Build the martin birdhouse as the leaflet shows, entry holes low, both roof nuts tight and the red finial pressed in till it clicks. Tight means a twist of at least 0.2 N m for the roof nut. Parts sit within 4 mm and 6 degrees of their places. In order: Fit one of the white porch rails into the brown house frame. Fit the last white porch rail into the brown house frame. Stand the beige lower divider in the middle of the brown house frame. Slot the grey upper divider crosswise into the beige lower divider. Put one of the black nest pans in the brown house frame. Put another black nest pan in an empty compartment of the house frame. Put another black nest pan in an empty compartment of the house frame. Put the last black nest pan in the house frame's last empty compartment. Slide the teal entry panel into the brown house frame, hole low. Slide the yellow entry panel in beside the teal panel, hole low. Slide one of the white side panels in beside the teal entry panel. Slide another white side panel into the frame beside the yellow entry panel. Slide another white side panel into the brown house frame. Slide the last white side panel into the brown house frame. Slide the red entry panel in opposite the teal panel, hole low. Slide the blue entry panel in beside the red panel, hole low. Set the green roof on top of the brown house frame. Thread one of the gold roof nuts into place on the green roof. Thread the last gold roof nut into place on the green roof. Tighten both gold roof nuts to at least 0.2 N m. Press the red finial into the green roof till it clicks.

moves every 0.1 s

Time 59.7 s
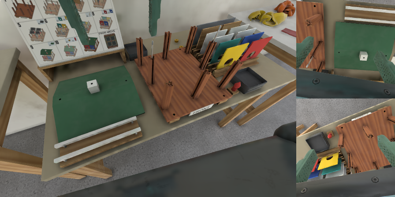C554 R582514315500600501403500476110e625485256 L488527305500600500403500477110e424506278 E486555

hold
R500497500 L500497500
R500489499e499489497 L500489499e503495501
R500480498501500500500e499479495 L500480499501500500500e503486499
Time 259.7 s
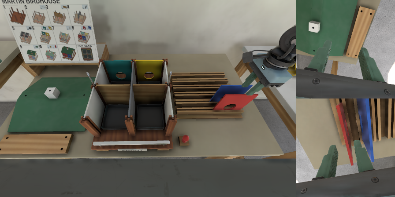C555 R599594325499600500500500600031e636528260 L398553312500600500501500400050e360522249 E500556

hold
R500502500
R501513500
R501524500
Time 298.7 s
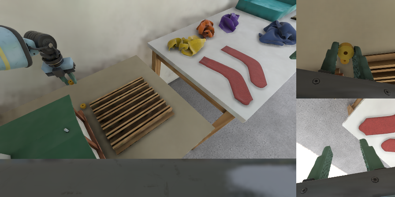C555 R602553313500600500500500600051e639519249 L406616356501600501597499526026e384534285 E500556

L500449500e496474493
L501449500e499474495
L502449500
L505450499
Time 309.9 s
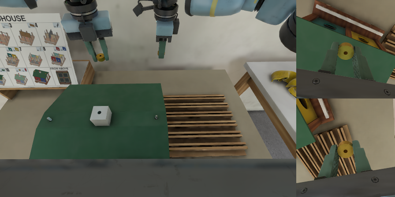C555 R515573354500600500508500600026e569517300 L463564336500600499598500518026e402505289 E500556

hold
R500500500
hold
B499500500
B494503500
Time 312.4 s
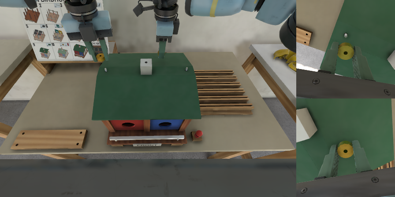C555 R515573353500600500508500600026e570517300 L463565336500600499598500518026e402505289 E500556

R521494488 L505509489500500501500
R532494483 L505514490
R538498480 L503516496
R540500479 L500512499
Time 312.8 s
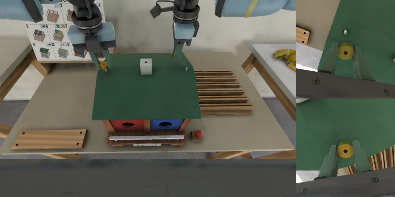C555 R530571345500600500508500600026e585514297 L464571333499600499598501518026e401507289 E500556

R539500479
R534499481
R527500485
R515500492e514496491
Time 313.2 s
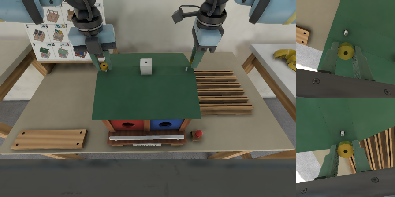C555 R543571338500600500508500600026e601514290 L464571333499600500598501518026e401507290 E500556

R504500498500501500500e503496497
hold
hold
hold
hold
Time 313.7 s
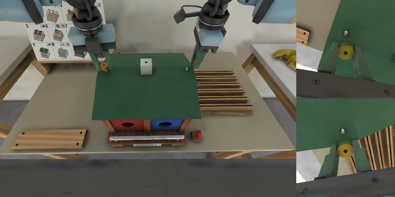C555 R543571338500600500509500600026e602513289 L464571333499600499598501518026e401507289 E500556

R492503500 L497503508
R484505501500500501500 L494506514500499499500
R486506501 L495507512
R492504501 L497506507
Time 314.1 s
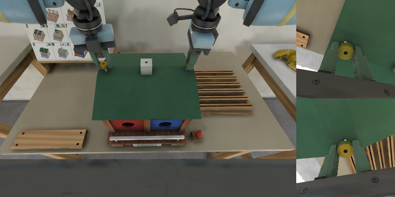C555 R538573338499600500509500600026e599514291 L462574337500600499598500518026e402509290 E500556

R497504500 L499504502
R500504499 L500503500
R501504499 L500504500
R500504500 L500504500
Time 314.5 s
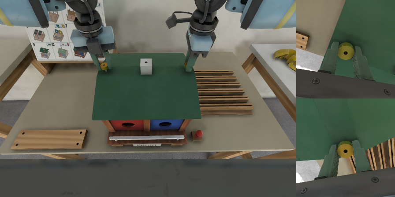C555 R538575338499600500509500600026e599515292 L462575338500600499598500518026e401510291 E500556

R500505500 L500505500
R500506500 L500505500
R500505500 L500505500
R500503500500503500500 L500503500501504500500
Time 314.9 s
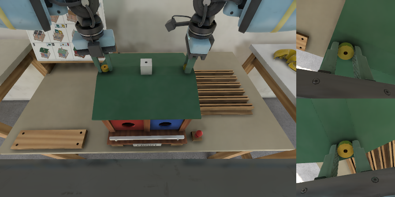C555 R538577338499600500509500600026e599516292 L462577338500600500598500518026e401511291 E500556

R500502500499518500500 L500502500500523500500
R500502500499535500500 L500502500500543500500e499504501
R501501500500543500500 L501502500500552500500
R501502500500545500500e498491498 L501502500499554500500
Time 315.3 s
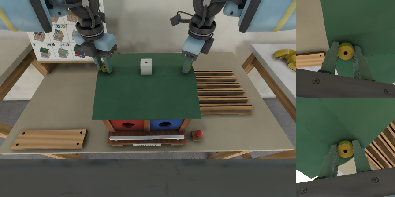C555 R538577338499600500558501582026e599515292 L462577338500600500590500456026e401513292 E500556

R501502500500544500500 L501502500499554500500
R501502500500544500500 L501502500500554500500
R501502500499544500500 L501502500499554499500
R501502501499544500500 L501502500499554499500e498507501
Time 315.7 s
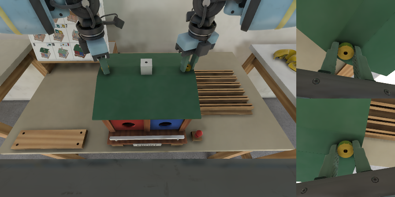C555 R538577338499600501596501528026e598512291 L462577338500600500530500405026e400517293 E500556

R501502501500544500500 L501502500500554500500
R502502501500545500500e496490498 L501502499499554500500
R502502500500544500500 L501502499499554500500
R502502500500544500500 L501502499499554500500
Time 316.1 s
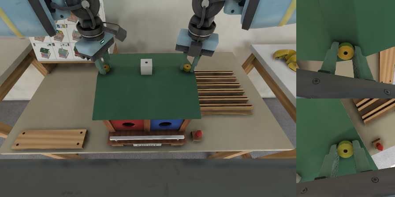C555 R538577338499600501592501462026e596508290 L462578338499600501450500413026e400520293 E500556

R502502500499544500500 L501502499499554500500e499505501
R502502500499544500500 L501502499499554500500
R503502500500544500500e496490497 L501502499499553500500
R503502500500544500500 L501502499499554500500
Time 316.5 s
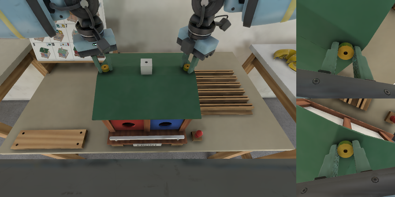C555 R538577338500600501548501412026e594504290 L462577338500600501403500476026e399522293 E500556

R503502500500544499500 L501502499499555500500
R503502500500544499500 L500502499499554500500e500504501
R503502499500545500500 L500502499499554501500
R503502499499541500500 L500502499499550501500
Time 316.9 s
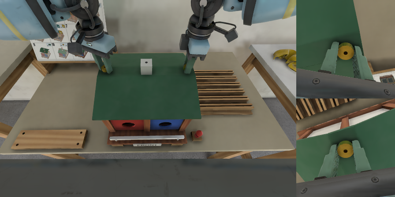C555 R538577338500600501491501400026e592501289 L462578338500600501411500546026e399524293 E500556

R503502499499525499500 L500502499499531500500
hold
hold
hold
R503502499500500499514 L500502499500500501514
